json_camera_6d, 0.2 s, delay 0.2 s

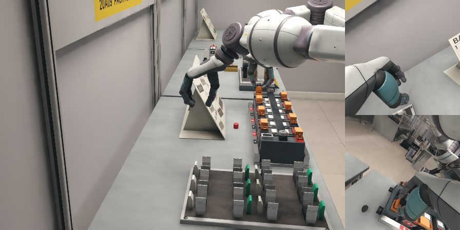R 410 -141 1881, -1 94 35, 99 6 -14, 18, tips 21 38 152, 33 77 154, 9 77 154. L 94 -48 1354, -1 91 40, 99 6 -12, 34, tips 21 -30 153, 34 -85 155, 10 -85 155. Base. Camera 660, 0 -94 -35
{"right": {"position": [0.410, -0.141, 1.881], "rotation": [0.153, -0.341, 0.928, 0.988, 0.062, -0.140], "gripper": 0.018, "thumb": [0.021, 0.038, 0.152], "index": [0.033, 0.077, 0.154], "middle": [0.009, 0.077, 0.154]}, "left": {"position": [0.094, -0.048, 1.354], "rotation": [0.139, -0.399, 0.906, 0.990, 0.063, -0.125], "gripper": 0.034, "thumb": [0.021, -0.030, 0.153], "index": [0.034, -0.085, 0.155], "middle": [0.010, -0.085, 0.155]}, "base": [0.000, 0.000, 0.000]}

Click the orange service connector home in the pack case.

{"right": {"position": [0.411, -0.131, 1.884], "rotation": [0.153, -0.340, 0.928, 0.988, 0.063, -0.139], "gripper": 0.003, "thumb": [0.024, 0.065, 0.143], "index": [0.031, 0.063, 0.150], "middle": [0.008, 0.065, 0.148]}, "left": {"position": [0.094, -0.048, 1.354], "rotation": [0.139, -0.399, 0.906, 0.990, 0.063, -0.124], "gripper": 0.034, "thumb": [0.022, -0.030, 0.153], "index": [0.034, -0.085, 0.155], "middle": [0.009, -0.085, 0.155]}, "base": [0.000, 0.000, 0.000]}
